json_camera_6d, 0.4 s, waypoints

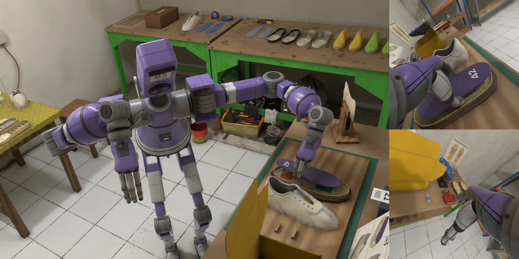R -170 159 1031, 11 82 56, 21 53 -82, 96, tips 15 -12 123, 21 106 124, 4 106 125, -13 107 122. L 420 154 1384, 5 80 60, 54 -52 66, 64, tips 15 -7 125, 24 -85 126, 6 -87 126, -10 -43 56. Base. Camera 1032, -11 -82 -57
{"right": {"position": [-0.170, 0.159, 1.031], "rotation": [0.970, -0.213, 0.114, 0.213, 0.534, -0.818], "gripper": 0.096, "thumb": [0.015, -0.012, 0.123], "index": [0.021, 0.106, 0.124], "middle": [0.004, 0.106, 0.125], "ring": [-0.013, 0.107, 0.122]}, "left": {"position": [0.420, 0.154, 1.384], "rotation": [-0.838, -0.290, 0.463, 0.543, -0.522, 0.657], "gripper": 0.064, "thumb": [0.015, -0.007, 0.125], "index": [0.024, -0.085, 0.126], "middle": [0.006, -0.087, 0.126], "ring": [-0.010, -0.043, 0.056]}, "base": [0.000, 0.000, 0.000]}

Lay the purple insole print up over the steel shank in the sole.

{"right": {"position": [-0.171, 0.159, 1.032], "rotation": [0.970, -0.213, 0.114, 0.213, 0.535, -0.818], "gripper": 0.096, "thumb": [0.015, -0.012, 0.123], "index": [0.021, 0.106, 0.124], "middle": [0.004, 0.106, 0.125], "ring": [-0.013, 0.107, 0.122]}, "left": {"position": [0.429, 0.177, 1.383], "rotation": [-0.842, -0.282, 0.459, 0.536, -0.528, 0.659], "gripper": 0.049, "thumb": [0.016, -0.019, 0.124], "index": [0.023, -0.079, 0.126], "middle": [0.006, -0.082, 0.124], "ring": [-0.010, -0.043, 0.056]}, "base": [0.000, 0.000, 0.000]}
